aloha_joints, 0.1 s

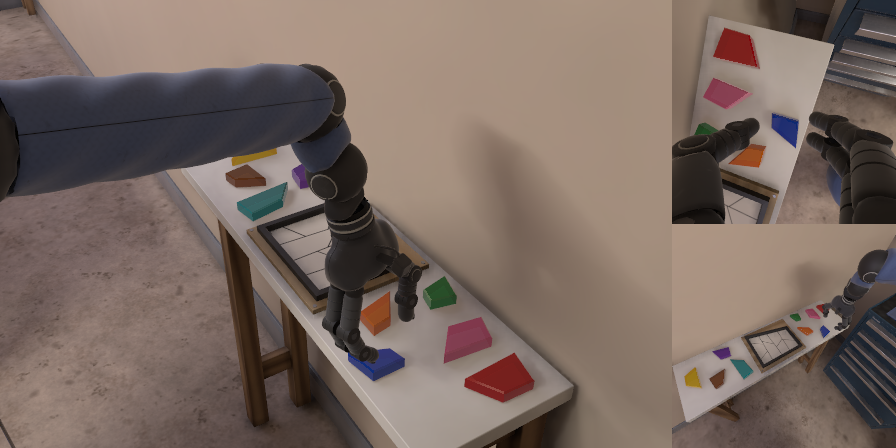R joints 48 133 -66 116 -65 7 -67, 215 -901 101, 5 -22 -97, -87 47 -15, 64, tips 0 -44 177, 15 42 178, -15 42 178. Torso joints 602. Base. Camera -516 -1110 820, 76 29 -58, 33 -94 -3
[0.839, 2.317, -1.148, 2.027, -1.139, 0.128, -1.169, 0.42, 0.000, -0.044, 0.177, 0.015, 0.042, 0.178, -0.015, 0.042, 0.178, 0.602, 0.000, 0.000, 0.000]

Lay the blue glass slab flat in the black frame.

[0.859, 2.326, -1.163, 2.129, -1.106, 0.009, -1.077, 0.42, 0.000, -0.044, 0.177, 0.015, 0.043, 0.178, -0.015, 0.043, 0.178, 0.602, 0.000, 0.000, 0.000]
